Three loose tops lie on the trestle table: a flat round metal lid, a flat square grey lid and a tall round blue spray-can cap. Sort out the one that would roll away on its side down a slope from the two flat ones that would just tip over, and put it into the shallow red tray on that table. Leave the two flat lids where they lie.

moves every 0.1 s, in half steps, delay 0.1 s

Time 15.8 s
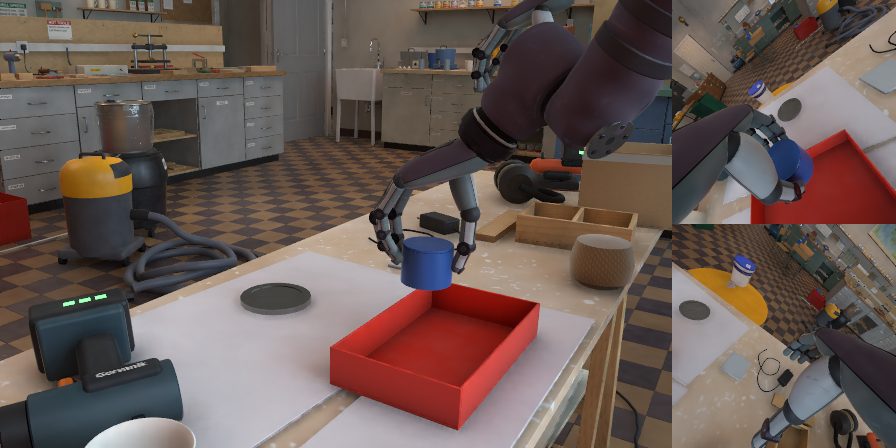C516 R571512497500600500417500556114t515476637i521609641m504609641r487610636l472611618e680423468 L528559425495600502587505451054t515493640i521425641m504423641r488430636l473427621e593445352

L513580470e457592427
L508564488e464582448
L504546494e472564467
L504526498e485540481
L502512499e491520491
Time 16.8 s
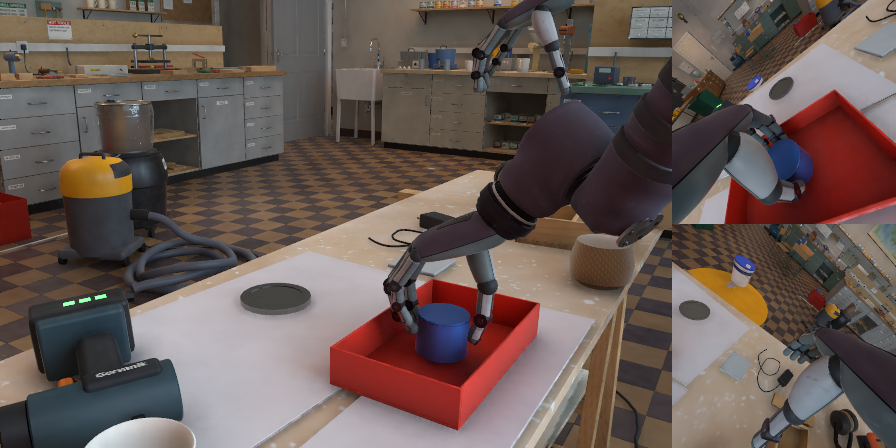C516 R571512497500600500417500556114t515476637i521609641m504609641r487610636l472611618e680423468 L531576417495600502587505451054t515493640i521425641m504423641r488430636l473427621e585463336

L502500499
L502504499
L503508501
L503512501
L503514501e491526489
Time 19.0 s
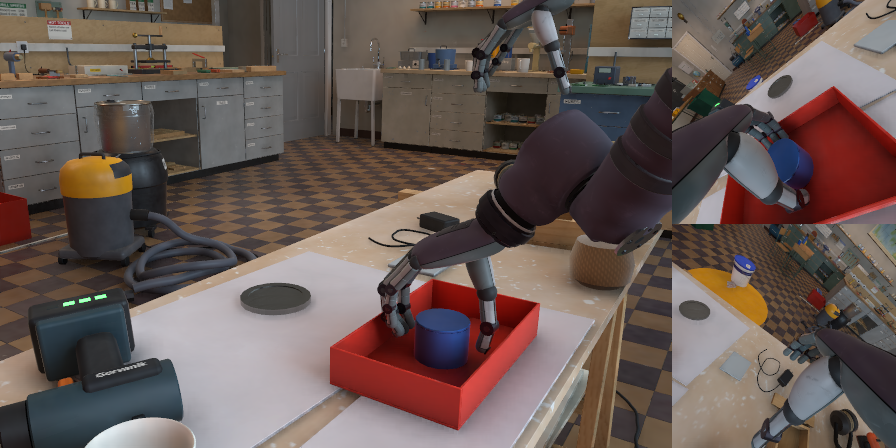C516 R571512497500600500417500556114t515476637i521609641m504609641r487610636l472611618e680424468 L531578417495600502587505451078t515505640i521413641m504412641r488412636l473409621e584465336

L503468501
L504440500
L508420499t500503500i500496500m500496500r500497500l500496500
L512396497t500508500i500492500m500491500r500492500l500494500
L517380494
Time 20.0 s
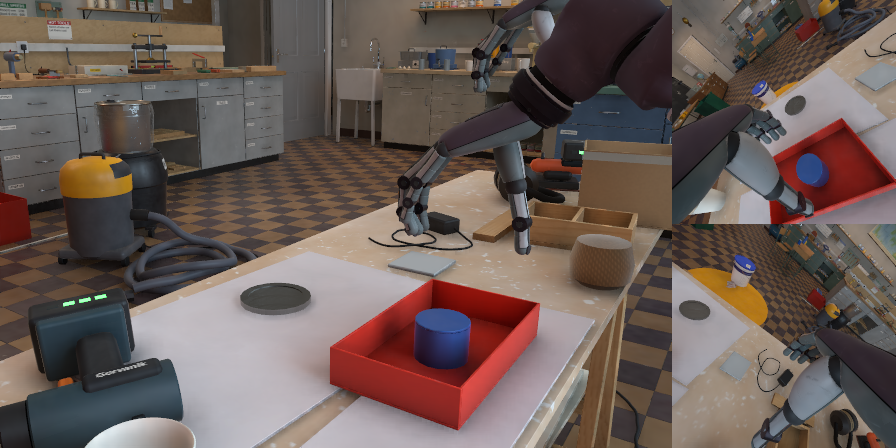C516 R571512497500600500417500556114t515476637i521609641m504609641r487610636l472611618e680424468 L537546415495600503587506451100t515516640i521401641m504400641r487400636l473397621e607437341

L521470493
hold
hold
hold
hold
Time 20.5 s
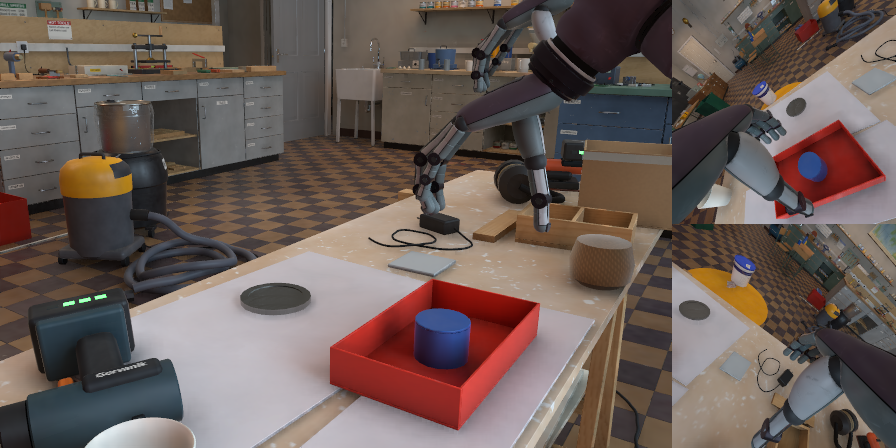C516 R571512497500600500417500556114t515476637i521609641m504609641r487610636l472611618e680424468 L540541414495600503587505451100t515516640i521401641m504400641r487400636l473397621e615431343

hold
hold
hold
hold
hold
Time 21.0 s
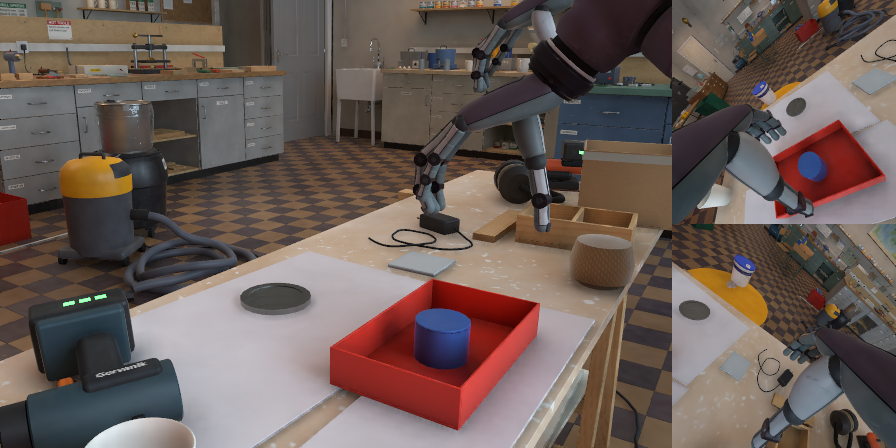C516 R571512497500600500417500556114t515476637i521609641m504609641r487610636l472611618e680424468 L540541414495600502587505451100t515516640i521401641m504400641r487400636l473397621e615431343

done
